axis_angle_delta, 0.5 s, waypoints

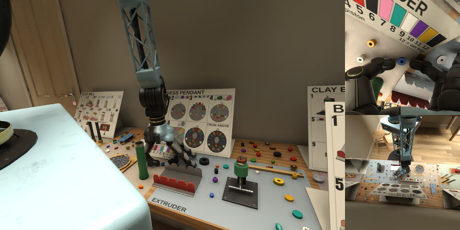R 462 326 784, 3 -2 -100, 77 -63 4, 30, tips 0 -28 158, 30 124 158, 0 25 160, -30 116 165. Camera 153 -163 1141, 59 77 -26, 78 -62 -8

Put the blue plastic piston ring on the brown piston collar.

position: 0.0 0.0 -0.1; rotation: -0.75 -0.65 -0.10 0.1; gripper: 1.8; thumb: 0.0 0.5 0.0; index: 0.0 0.1 -0.1; middle: 0.0 -0.8 0.0; ring: 0.0 0.9 -0.8
